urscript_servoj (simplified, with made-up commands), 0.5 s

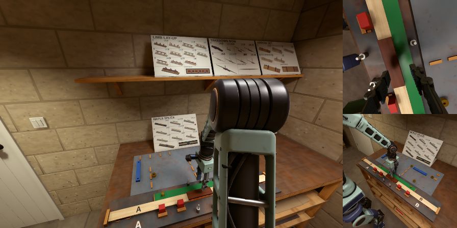R joints 16 17 -7 123 3 40 65, 393 -146 105, 1 0 -100, 100 0 1, 48. Torso joints 418. Base. Camera 9 114 691, 90 -21 -39, -23 -97 0
servoj([0.2739, 0.2949, -0.1240, 2.1397, 0.0609, 0.7062, 1.1323])
rq_move(167)
set_torso([0.418])
set_base([0.000, 0.000, 0.0000])

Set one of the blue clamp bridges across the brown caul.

servoj([0.3503, 0.5475, -0.0818, 1.7155, 0.0597, 0.8815, 1.1135])
